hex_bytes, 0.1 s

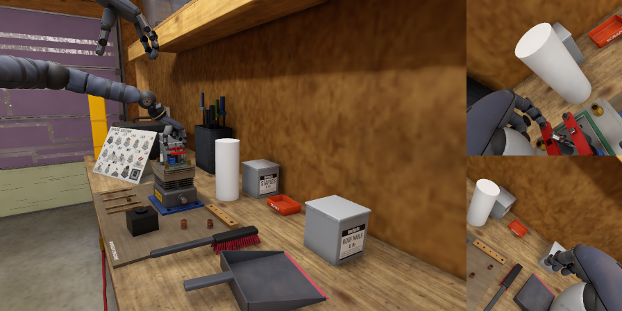R -255 -92 683, 0 100 0, 85 0 53, 96, tips 15 -12 123, 21 106 124, 4 106 125, -13 107 122, -28 104 102. L -243 225 1118, 0 100 0, -85 0 -53, 38, tips 15 -10 124, 15 -80 125, 6 -45 62, -10 -43 56, -22 -42 50. Base. Camera 482, 0 23 97, 100 -1 0

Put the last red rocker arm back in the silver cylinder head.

8008008008008008000008008008008008008008008008008008008008008008007FE7FE818800800800C3F800800800800800800800800800800800800800800800800800800
